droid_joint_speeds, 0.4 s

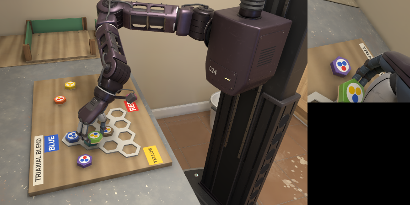R joints 95 43 -112 116 46 -60 82, 509 -99 73, 0 0 -100, 99 14 0, 35, tips 13 14 104, 20 62 105, 5 61 106, -8 34 49, -18 34 44. Torso joints 615. Base. Camera 722 500 632, -47 -67 -57, -83 55 5

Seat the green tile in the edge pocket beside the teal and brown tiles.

[-0.16, 0.03, -0.04, 0.23, -0.27, -0.01, 0.06, 0.75, 0.000, 0.000, 0.000, 0.000, 0.000, 0.000, 0.000, 0.000, 0.000, -0.002, 0.002, -0.004, -0.001, 0.002, -0.002, 0.000, 0.000, 0.000, 0.000]
